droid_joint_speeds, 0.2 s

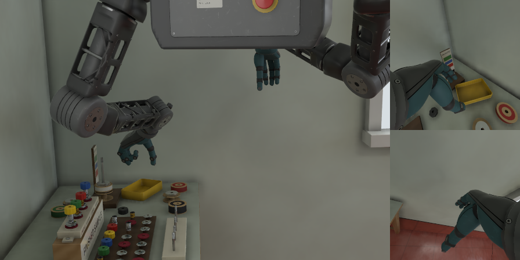R joints 42 2 -56 96 5 -96 56, 525 74 367, 0 0 -100, 100 0 0, 96, tips 15 -12 123, 21 106 124, 4 106 125, -13 107 122. L joints -18 24 -3 104 -20 -71 114, 413 441 136, 39 -1 -92, -3 -100 0, 65, tips 15 -7 124, 23 -87 125, 6 -87 125, -10 -40 66. Torso joints 595. Base. Camera -1081 -275 591, 92 33 -21, 33 -94 -3

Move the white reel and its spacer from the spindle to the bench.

[0.00, 0.00, 0.00, 0.00, 0.00, 0.00, 0.00, 0.00, 0.000, 0.000, 0.000, 0.000, 0.000, 0.000, 0.000, 0.000, 0.000, 0.000, 0.000, 0.000, -0.42, 0.30, 0.55, 0.39, 0.49, 0.10, -0.23, 0.31, 0.000, 0.000, 0.000, 0.000, 0.000, 0.000, 0.000, 0.000, 0.000, 0.000, 0.000, 0.000, 0.000, 0.000, 0.000, 0.00]
